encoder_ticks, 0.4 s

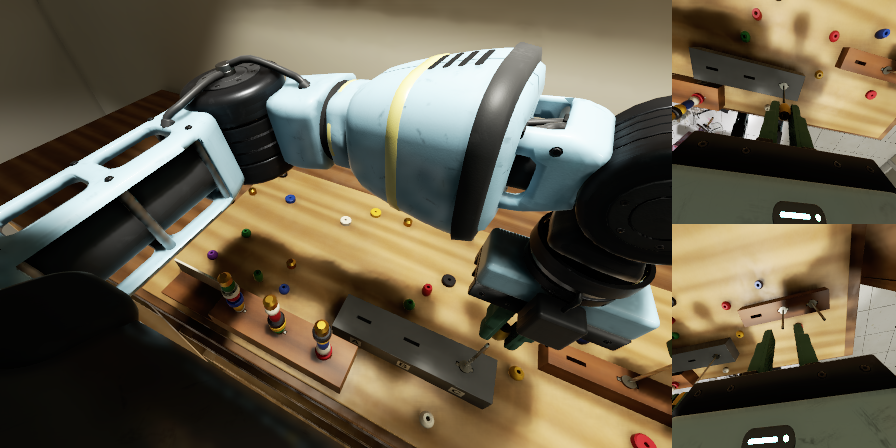R joints 119 56 -79 113 94 -99 58, 468 -269 947, -1 0 -100, -1 -100 0, 28. L joints 123 2 -81 100 95 -99 98, 390 -68 962, 1 0 -100, 0 -100 0, 15. Torso joints 368. Base. Camera 199 35 1269, 61 30 -74, 45 -90 0
3406,2683,1144,3337,3121,917,2711,28,3449,2076,1126,3189,3124,927,3167,15,368,0,0,2048

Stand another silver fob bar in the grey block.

3362,2684,1128,3341,3078,955,2708,28,3430,2077,1110,3205,3104,941,3173,10,368,0,0,2048
